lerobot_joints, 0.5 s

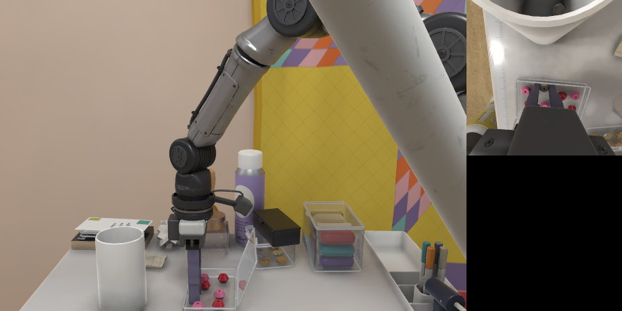R joints -11 45 19 78 0 37 -39, 498 101 17, 0 0 -100, 77 -64 0, 18. Camera -128 531 425, 75 -62 -22, -63 -77 0
{"j1.pos": -11.4, "j2.pos": 45.3, "j3.pos": 19.2, "j4.pos": 78.4, "j5.pos": 0.2, "j6.pos": 37.3, "j7.pos": -38.9, "grip.pos": 23}

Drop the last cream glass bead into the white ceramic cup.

{"j1.pos": -9.5, "j2.pos": 38.8, "j3.pos": 20.0, "j4.pos": 82.8, "j5.pos": 7.5, "j6.pos": 34.8, "j7.pos": -47.9, "grip.pos": 0}
